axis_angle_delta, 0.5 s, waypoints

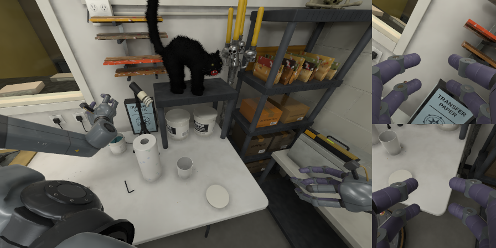R 580 -170 1034, 31 68 -66, 91 -42 0, 45, tips 22 -32 176, 22 32 176, -22 32 176, -22 -32 176. L 423 738 1161, 53 85 -1, 73 -45 51, 40, tips 22 29 176, 22 -30 176, -22 -29 176, -22 30 176. Head 32 38. Camera 123 46 1509, 67 42 -61, 53 -85 0

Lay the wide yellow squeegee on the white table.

right position: 0.0 0.0 0.0; gripper: 4.5; thumb: 0.0 0.0 0.0; index: 0.0 0.0 0.0; middle: 0.0 -0.1 0.1; ring: 0.0 0.0 0.1
left position: 9.1 -1.5 17.6; rotation: -0.41 -0.91 -0.05 30.4; thumb: 0.0 0.0 0.0; index: 0.0 0.0 0.0; middle: 0.0 0.0 0.0; ring: 0.0 0.0 0.0
head: 0.0 0.1
